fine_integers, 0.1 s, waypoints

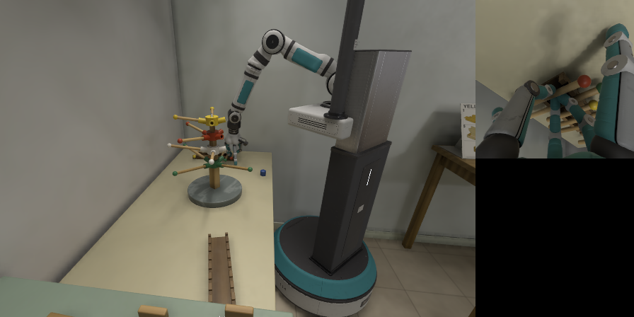R 503 300 32, 16 -5 -99, 67 74 7, 6, tips 0 -11 145, 106 -35 135, 6 9 145, -6 9 146, -102 -33 138. Base. Camera -560 1008 576, 75 -52 -41, -57 -82 0
50257,30045,3159,10816,27689,125,622,0,-1115,14505,10606,-3456,13484,613,943,14521,-553,942,14588,-10247,-3330,13810,0,0,0

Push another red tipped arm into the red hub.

50282,30019,3933,10818,27689,128,1816,0,1803,12100,10140,-3299,13868,-922,-1248,12508,1045,-1564,12389,-10180,-3353,13866,15,-28,-1
